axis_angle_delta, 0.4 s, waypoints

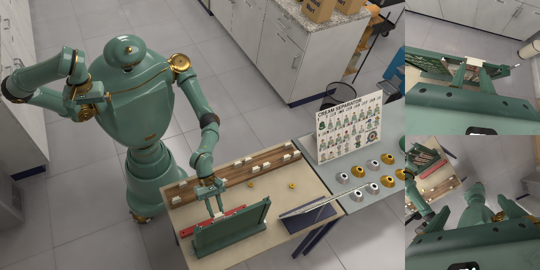R 338 -221 633, 5 -1 -100, -43 -90 -2, 110. L 704 23 269, 71 -13 -70, -18 -98 0, 31. Base. Camera 1067 -273 1364, -51 33 -79, 54 84 0

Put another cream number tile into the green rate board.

right position: 0.0 0.0 0.0
left position: 0.1 0.0 -4.9; rotation: -0.84 -0.54 -0.01 0.1; gripper: 2.0
base: 0.0 0.0 0.0
